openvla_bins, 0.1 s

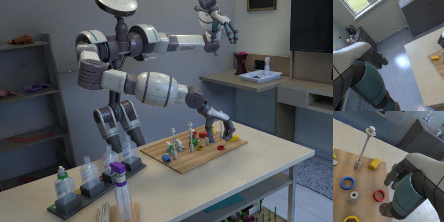R 246 125 1433, 9 95 31, 97 -15 18, 46, tips 21 24 153, 34 91 155, 9 92 154. L 318 -399 1731, 9 95 31, -68 -17 72, 119, tips 21 14 152, 30 -130 154, 6 -130 154. Base. Camera 656, -9 -95 -31

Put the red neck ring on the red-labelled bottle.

130 131 130 128 128 128 99 128 128 128 128 128 128 128 128 128 128 128 128 128 128 128 255 128 128 128 128 128 128 128 128 128 128 128 128
